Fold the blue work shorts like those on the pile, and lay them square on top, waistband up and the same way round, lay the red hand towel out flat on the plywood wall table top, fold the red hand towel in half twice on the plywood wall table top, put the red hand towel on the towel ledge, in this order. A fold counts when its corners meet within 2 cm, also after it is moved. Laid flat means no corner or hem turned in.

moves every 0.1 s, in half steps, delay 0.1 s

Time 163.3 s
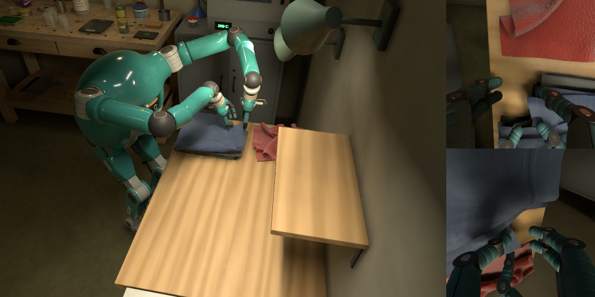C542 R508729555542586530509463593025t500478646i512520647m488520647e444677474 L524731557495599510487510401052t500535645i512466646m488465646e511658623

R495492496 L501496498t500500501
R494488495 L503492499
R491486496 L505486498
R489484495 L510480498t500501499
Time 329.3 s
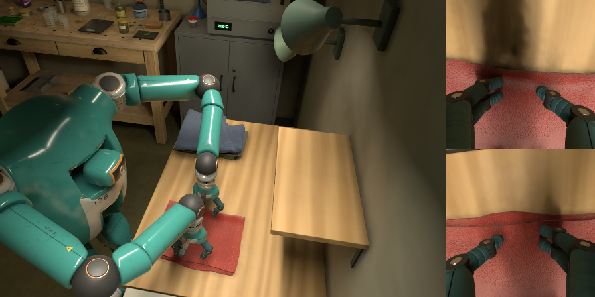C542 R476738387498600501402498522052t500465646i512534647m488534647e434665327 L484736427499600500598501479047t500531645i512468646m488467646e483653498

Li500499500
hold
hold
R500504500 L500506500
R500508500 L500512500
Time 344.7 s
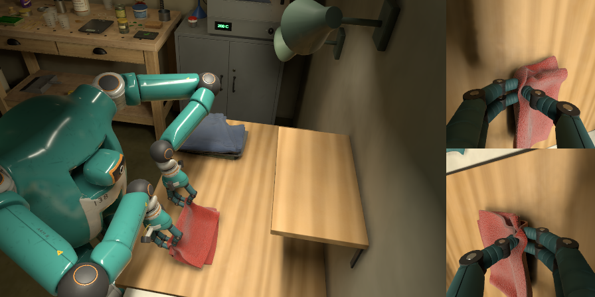C542 R457730390530595495407531521002t500489643i512510644m488508644e431662320 L466729431530595495593469479002t500509643i512490645m488491644e483653497

R478528505500500496500 L476528504499500497500
R479528503499500497500 L478526505500500496500
R483522503499500497500 L483522503
R488516501499500497500 L488516501
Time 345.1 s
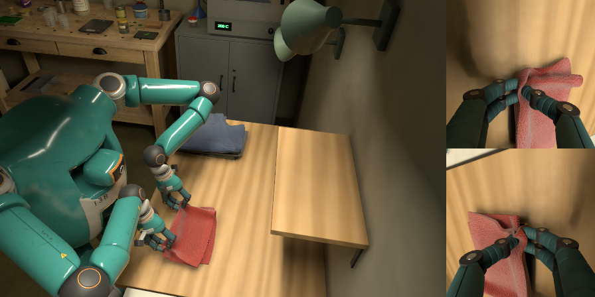C542 R453735391532594494408533521002t500489643i512510644m488508644e430666321 L462734431533594494592467479002t500509643i512490645m488491644e483659495

R495508502 L495508502
Li500519491
R500500500
hold
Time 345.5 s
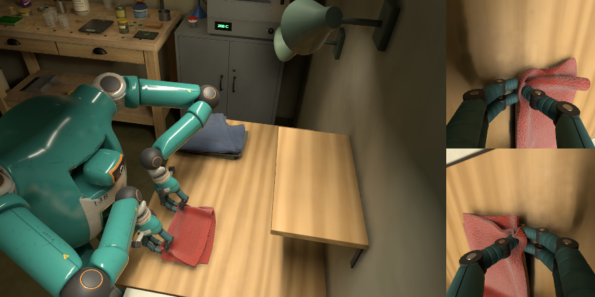C542 R451737391533594494408534521002t500489643i512510644m488508644e430668322 L460736432533594494592466479002t500509643i512491645m488491644e483661494

Lt500476486
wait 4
Rt500521489i500484493m500486494
R500498500t500510496i500493497m500495498
Rt500497501i500504501m500506502
Rt500493503i500507502m500509503
Rt500492502i500506501m500509502
Rt500493502i500505501m500507501
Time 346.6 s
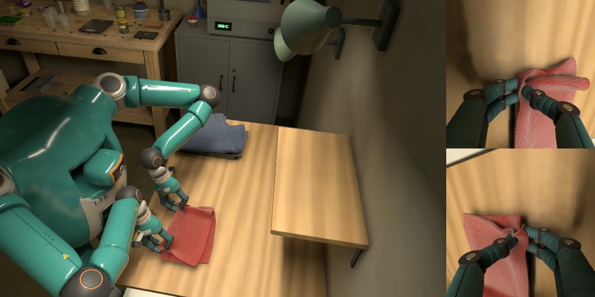C542 R451737391534594494408534521010t500486644i512514646m488513646e430667322 L460736432533594494592466479002t500509643i512491645m488491644e483661494

Rt500495500i500504500m500505500
Rm500502500
Rt500499500
hold
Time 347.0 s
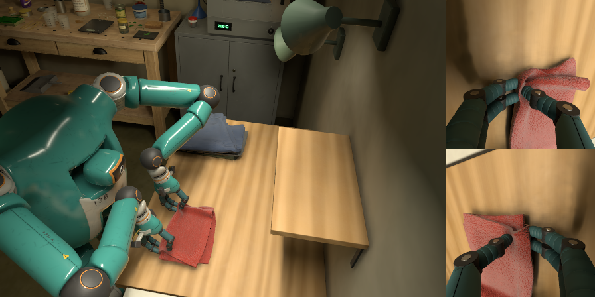C542 R451737391534594494408534521024t500479645i512520646m488520647e430667322 L460736432533594494592466479002t500509643i512491645m488491644e483661494

R500498500t500498500i500502500m500502500
Ri500502500
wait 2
Rt500497500i500503500m500503500
R500498500
hold
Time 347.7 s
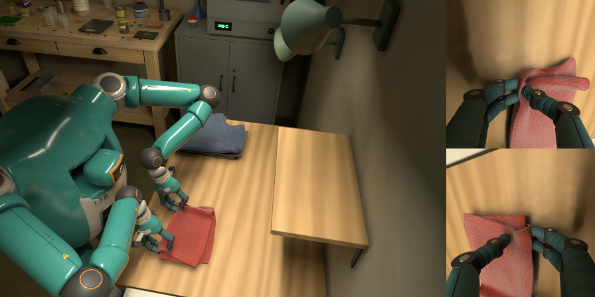C542 R451737391534594494408534521030t500476645i512523646m488523647e430667322 L460736432533594494592466479002t500509643i512491645m488491644e483661494

hold
Rt500497500i500503500m500503500
hold
Rt500498500
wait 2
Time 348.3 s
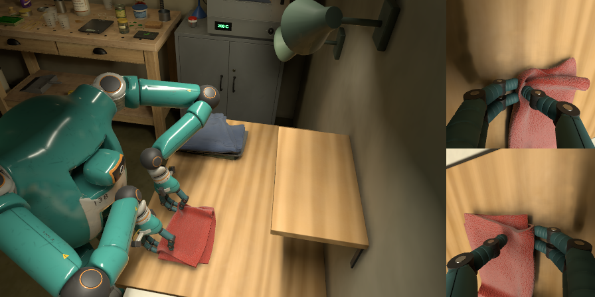C542 R451737391534594494408534521038t500472645i512527646m488527647e430667322 L460736432533594494592466479002t500509643i512491645m488491644e483661494

hold
R500488500t500496500i500504500m500504500
R497476501
R496468500
R496468500
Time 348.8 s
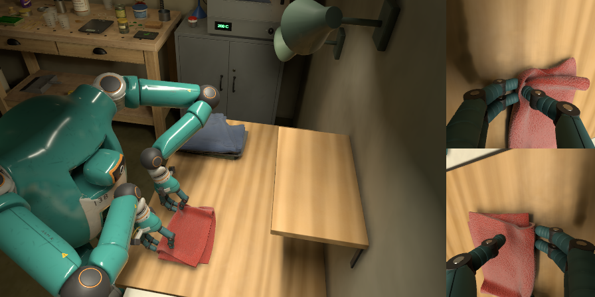C542 R451733392534594494408534521044t500469646i512530647m488530647e430665321 L460736432533594494592466479002t500509643i512491645m488491644e483661494

R497472501502506501500
R500478500505512503500 L500502500
R504482497508516506500
R505482494510520507500
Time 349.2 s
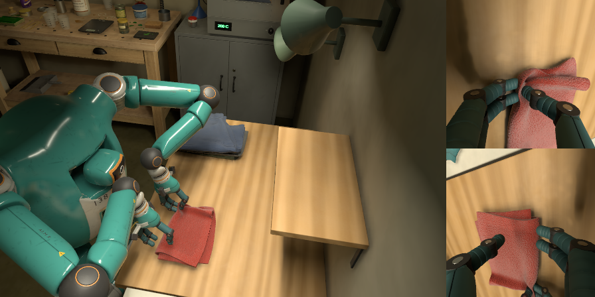C542 R451727391531595495409531529046t500468645i512531647m488531647e430662320 L460736432533594494592467479002t500509643i512491645m488491644e483661494

R506482492510522507500
R507482490510522507500
R510484489511522505500
R512486488511522505500
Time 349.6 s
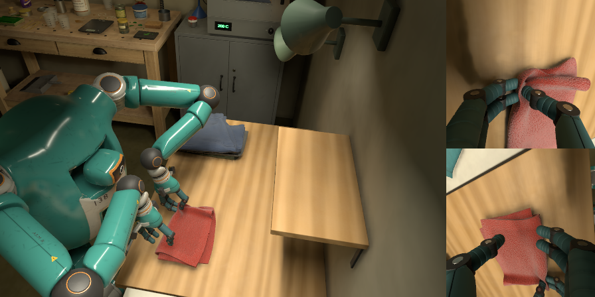C542 R452723390526597497414525544046t500468645i512531647m488531647e429661318 L460736432533594494592466479002t500509643i512491645m488491644e483661494

R513488486510522507500
R513490486510522507500
R513492486513522506500
R513492486513522506500
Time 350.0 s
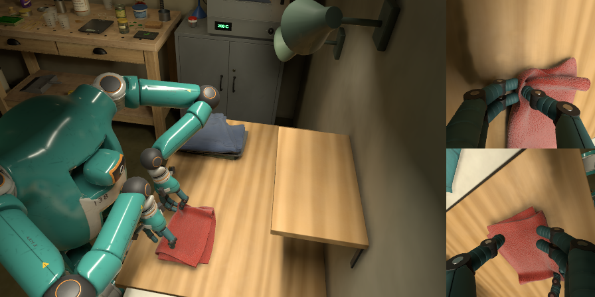C542 R455721387521598501422516560046t500468645i512531647m488531647e426661314 L460736432533594494592466479002t500509643i512491645m488491644e483661494

R512494488510524507500
R513496491510524507500
R512498493510522507500
R512498493508522506500
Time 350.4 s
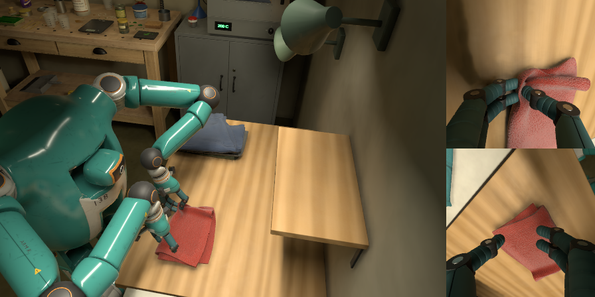C542 R458720384516599507434505575046t500468645i512531647m488531647e423662310 L460736432533594494592466479002t500509643i512491645m488491644e483661494

R512498494508524506500
R512500494508524506500
R512502494506524505500
R513502495506524505500
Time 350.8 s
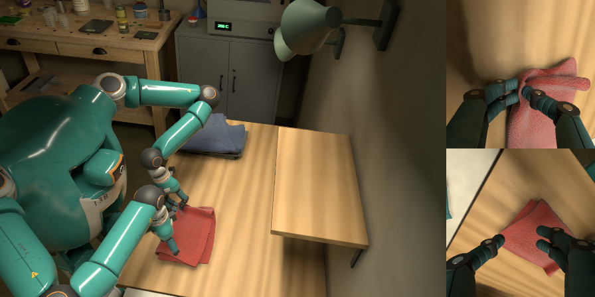C542 R460719383513599510447499585046t500468645i512531647m488531647e422663310 L460736432533594494592466479002t500509643i512491645m488491644e483661494

R512500497506524505500
R511500496506524507500
R511500496507524508500
R512502497508524506500
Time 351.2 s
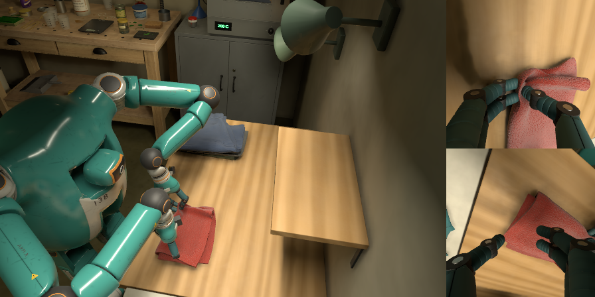C542 R463720382510599512464492593046t500468645i512531647m488531647e422664310 L460736432533594494592466479002t500509643i512491645m488491644e483661494

R511502496506524505500
R511502496506524505500
R512504497506524507500
R512504497506524507500
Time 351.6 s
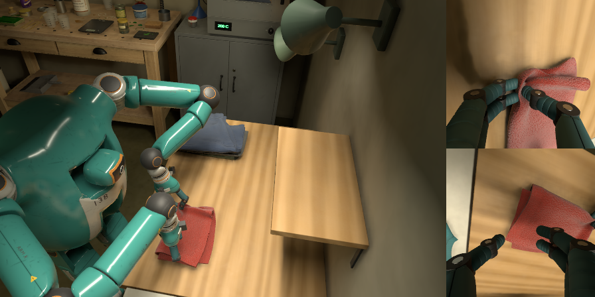C542 R465720382508598516483486597046t500468645i512531647m488531647e421666310 L460736432533594494592466479002t500509643i512491645m488491644e483661494

R511504496506524505500
R511506496506524505500
R512506494506522505500
R512506497506522505500
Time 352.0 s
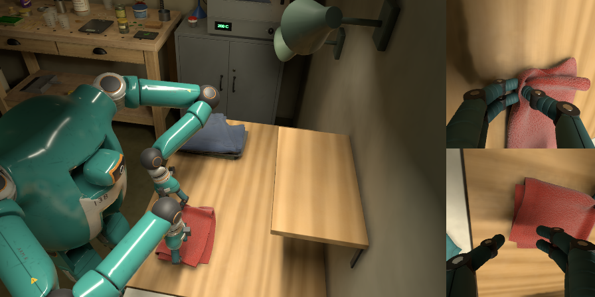C542 R468721381506598519502481598046t500468645i512531647m488531647e420667310 L460736432533594494592466479002t500509643i512491645m488491644e483661494

R510506498506520505500
R507506499505518504500
R508504497505516504500
R507504499505512504500
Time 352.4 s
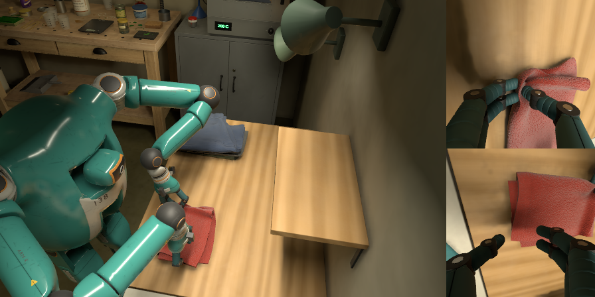C542 R470722380505597523518477596046t500468645i512531647m488531647e420669310 L460736432533594494592466479002t500509643i512491645m488491644e483661494

R504504500503510504500
R504504500501508503500
hold
R501502498500502500500
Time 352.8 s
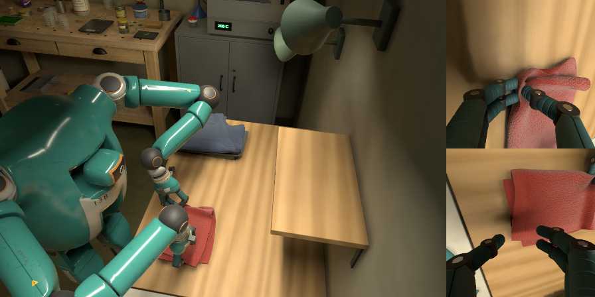C542 R471723380504597524524476594046t500468645i512531647m488531647e420670310 L460736432533594494592466479002t500509643i512491645m488491644e483661494

hold
R500500500
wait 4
R499498502
hold
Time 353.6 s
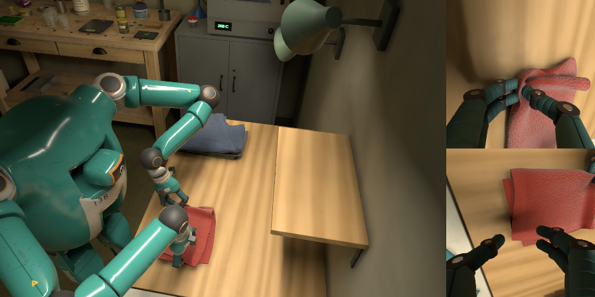C542 R471723380504597524525476594046t500468645i512531647m488531647e420670310 L460736432533594494592466479002t500509643i512491645m488491644e483661494

R500500500
hold
R504506500
R512516503498502499500
R515528505496504500500
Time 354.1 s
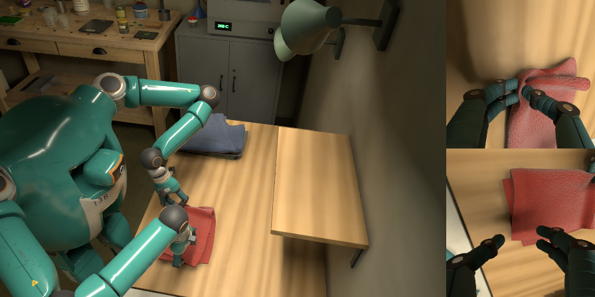C542 R472724381505597523525476594046t500468645i512531647m488531647e420671311 L460736432533594494592466479002t500509643i512491645m488491644e483661494

R515534505494504499500
R511536505494504499500
R505536503
R502534501498502499500
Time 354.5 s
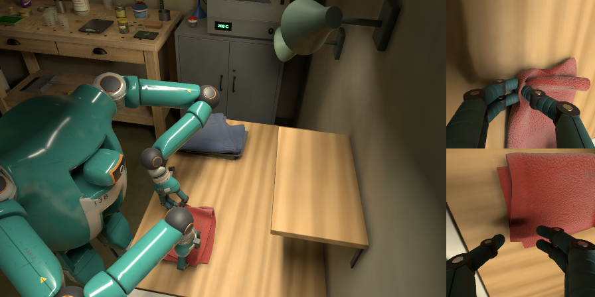C542 R474731381505598520527480594046t500468645i512531647m488531647e422673314 L460736432533594494592466479002t500509643i512491645m488491644e483661494

R501534498
R500524500
R500510500
hold
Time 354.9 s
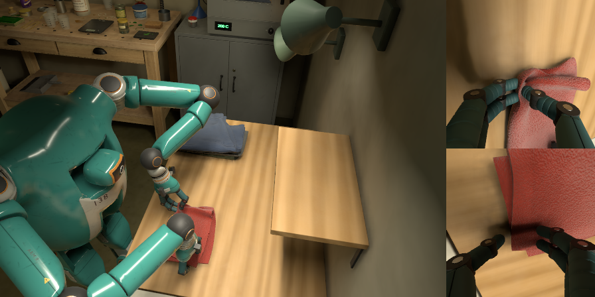C542 R475737382506598519528480594046t500468645i512531647m488531647e421677315 L460736432533594494592466479002t500509643i512491645m488491644e483661494

R500500500
hold
R500502500
R500504500
R500506500
R500508500
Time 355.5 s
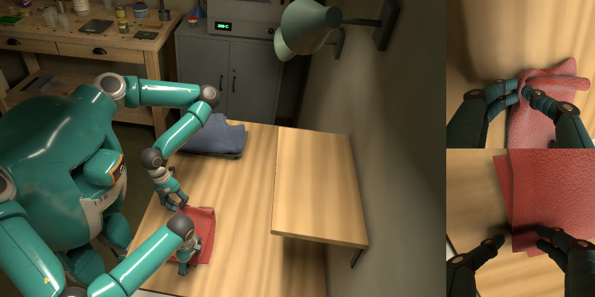C542 R475738381506598519528480594046t500468645i512531646m488531647e421677315 L460736432533594494592466479002t500509643i512491645m488491644e483661494

hold
R500504500
hold
hold
hold
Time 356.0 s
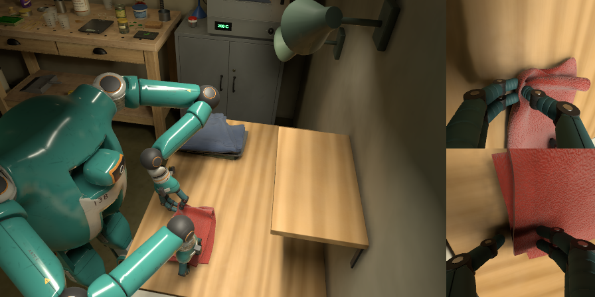C542 R475739382506598519528480594046t500468645i512531646m488531647e421677315 L460736432533594494592466479002t500509643i512491645m488491644e483661494

R500502500
R500504500
hold
Ri500501501
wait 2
R500504500
R500506500i500501500
hold
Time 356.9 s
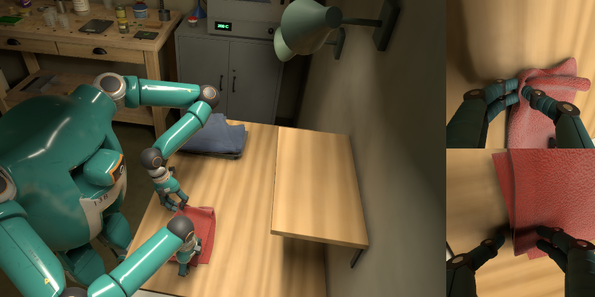C542 R475739381506598519528480594046t500468645i512531647m488531647e421678315 L460736432533594494592466479002t500509643i512491645m488491644e483661494

hold
R500506500
R500508500
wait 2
R501508503t500502500i500499500m500498500
R502508505500500500500t500506499i500495499m500495499
R502510505503500499500t500514497i500489498m500489498
Rt500518495i500487497m500486497
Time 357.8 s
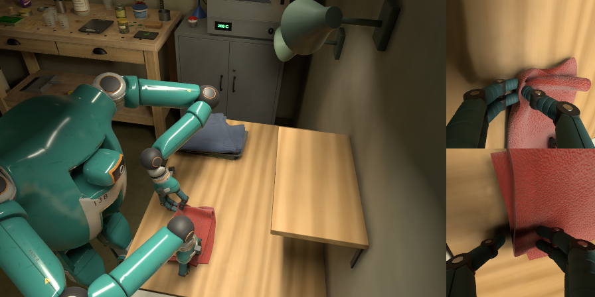C542 R475740382506598519528480594042t500470645i512529646m488529646e421678316 L460736432533594494592467479002t500509643i512491645m488491644e483661494

R501506503502500501500t500521493i500483496m500483496
R500506500502500501500t500511497i500487498m500487498
R500506500503500499500t500504500 L500500500
R500506500t500499502i500495500m500496500
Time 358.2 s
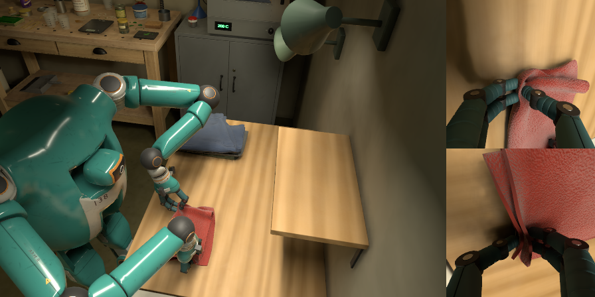C542 R475740383506597522528477593010t500490639i512518644m488517644e421679316 L460736432533594494592466479002t500509643i512491645m488491644e483661494

R500508500503500499500t500497503i500497501m500498501
R501508503t500497503
R501506503503500499500i500498501m500499501
R501508503504500500500t500501500i500497500m500498500
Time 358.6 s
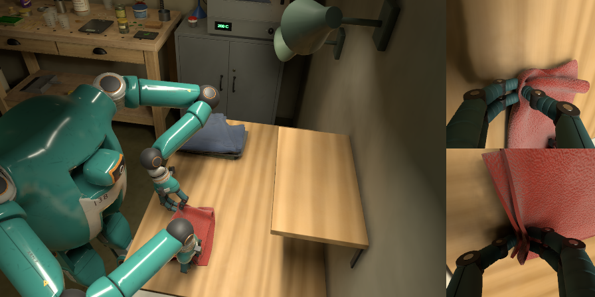C542 R475740384507597525527474593013t500485644i512516645m488515645e420679315 L460736432533594494592466479002t500509643i512491645m488491644e483661494

R500508504505502498500t500504499i500497500m500498500
R502508505505502498500t500505499i500496500m500497500
R502508505505500498500t500510496i500493498m500493498
R502506505507500499500t500514494i500489497m500490497
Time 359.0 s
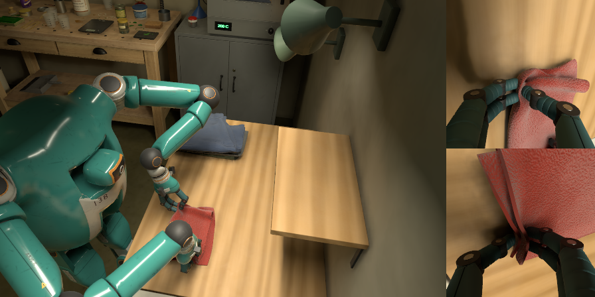C542 R476740384509595528528470591012t500485644i512515645m488514645e419680314 L460736432533594494592466479002t500509643i512491645m488491644e483661494

R500506504508500497500t500518492i500486495m500487495
R501508503508500497500t500514493
Rt500511496m500489496
R499508502502500501500t500509496i500489496m500490496
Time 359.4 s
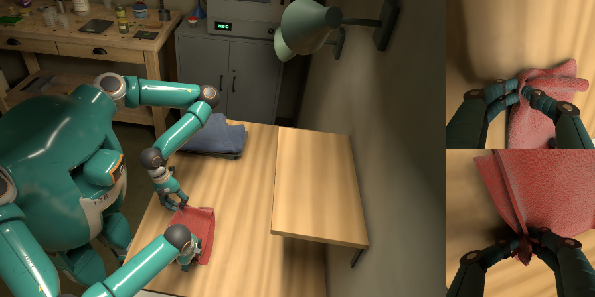C542 R476740385511593535527464589004t500492641i512513645m488512645e416682313 L460736432533594494592466479002t500509643i512491645m488491644e483661494

Rt500508497i500490497m500491497
Rt500507497
Rt500507498i500491497m500492497
Rt500514493i500485494m500486494
Rt500520489i500480491m500481491
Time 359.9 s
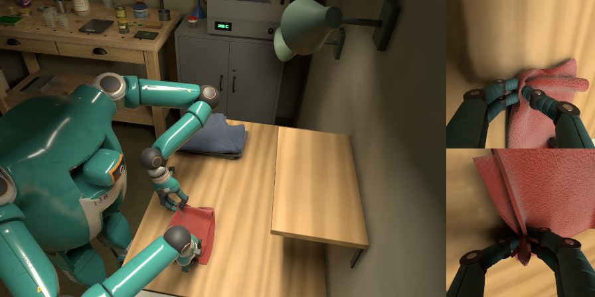C542 R476740385511593535527463589004t500491642i512513645m488512645e416682313 L460736432533594494592466479002t500509643i512491645m488491644e483661494

Rt500520489
Ri500480491
Rm500480491
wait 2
Lt500479488i500516492m500516493
L500498500t500490495i500507497m500507497
Ri500480491 Lt500507501i500493501m500493501
L499498502t500509502i500492502m500492502
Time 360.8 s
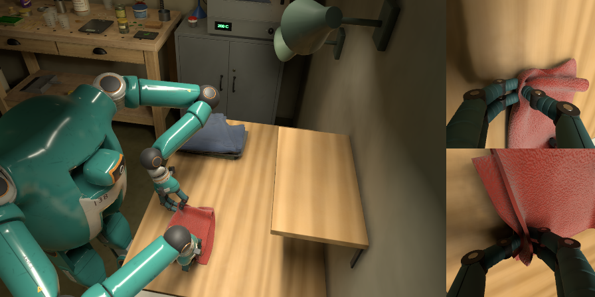C542 R476739385511593535526463589002t500493641i512512645m488512645e416682313 L460736432533594494592466479003t500510643i512490645m488490645e483661494

Lt500517502i500484501m500483502
L498498499t500509502i500493501m500492502
R498510499 Lt500511500i500489500m500489500
L498498499t500506500i500494500m500494500
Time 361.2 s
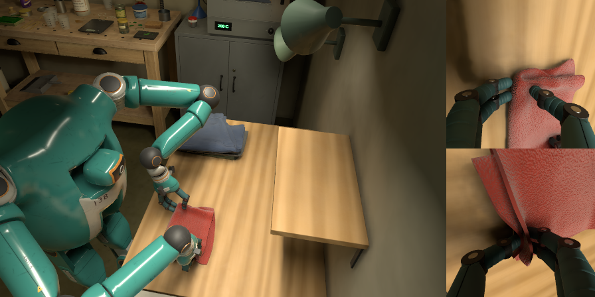C542 R476739385511593535526463589002t500493641i512512645m488512645e416682313 L460736432533594494592466480028t500523645i512478646m488478647e483661494

hold
hold
hold
hold
L504484500502504501500t500508500i500492500m500491500e504476500
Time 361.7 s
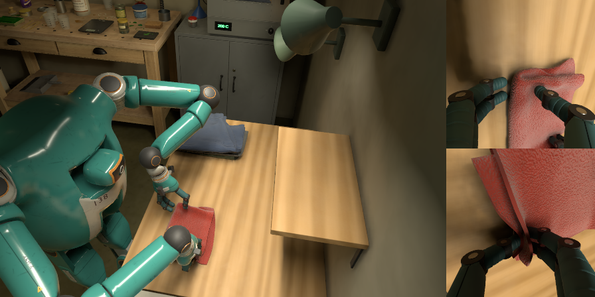C542 R476739385511593535526463589002t500493641i512512645m488512645e416682313 L460735432533594494592466479040t500529645i512472647m488473647e483661494

L505470498503508504500t500511500i500489500m500488500e510444494
L502470492501510507500m500490500e514398465
L503476495501506507500e512358437
Re503496499 L508476502503504504500e498364444
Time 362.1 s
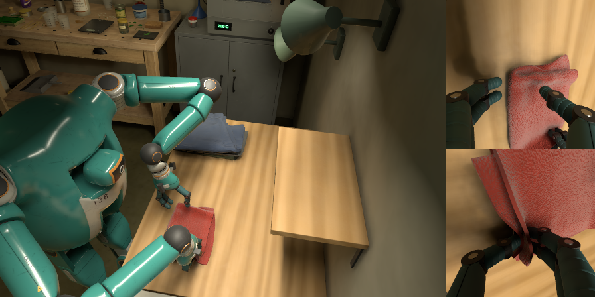C542 R476739385511593535526463589002t500493641i512512645m488512645e416682313 L460731431530595494592469474058t500538645i512464647m488463647e485649491

Rt500519489 L507474503503504504500e490404469
L508476502504508506500e487436490
L512482499504516506500e488456506
L517484497505524504500e490466513
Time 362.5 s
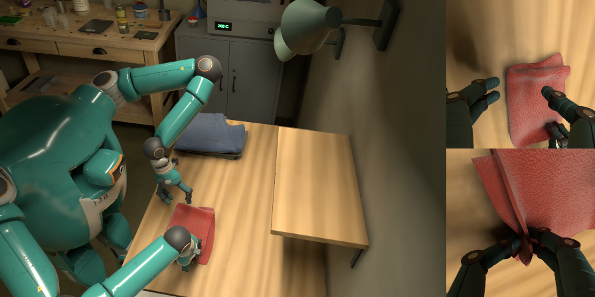C542 R476740385511593535526463589002t500493641i512512645m488512645e417681313 L461725432527596495591473470061t500540645i512462647m488461647e484626483

L519490498506528505500e491472514
L521492499506530505500e491474514
L521490497505532503500e490476511
L521492499505532503500e491478509
